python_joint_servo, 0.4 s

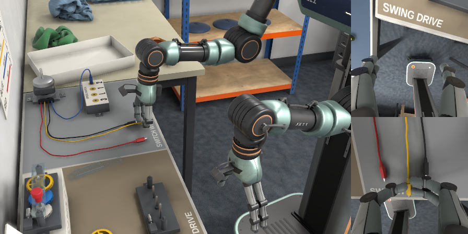R joints 19 2 82 2 -93 98, 555 -253 22, 14 0 -99, -14 -99 -2, 4, tips 0 -12 130, 12 8 131, -12 10 131. L joints 18 -8 92 -8 -110 90, 506 189 67, 0 0 -100, 0 -100 0, 126, tips 0 75 145, 12 -74 147, -12 -74 147. Torso joints 767. Base. Camera 932 681 724, -39 -73 -56, -89 46 1
right.servo_j([0.334, 0.037, 1.434, 0.032, -1.624, 1.703])
right.gripper.move(0.004)
right.move_thumb(0.000, -0.012, 0.130)
right.move_index(0.012, 0.008, 0.131)
right.move_middle(-0.012, 0.010, 0.131)
left.servo_j([0.314, -0.143, 1.604, -0.144, -1.917, 1.566])
left.gripper.move(0.126)
left.move_thumb(0.000, 0.075, 0.145)
left.move_index(0.012, -0.074, 0.147)
left.move_middle(-0.012, -0.074, 0.147)
torso.move(0.767)
base.move(0.000, 0.000, 0.000)

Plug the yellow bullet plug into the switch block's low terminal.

right.servo_j([0.049, 0.254, 1.736, 0.259, -1.141, 1.747])
right.gripper.move(0.000)
right.move_thumb(0.000, 0.003, 0.120)
right.move_index(0.012, -0.003, 0.124)
right.move_middle(-0.012, -0.003, 0.124)
left.servo_j([0.315, -0.143, 1.601, -0.144, -1.916, 1.566])
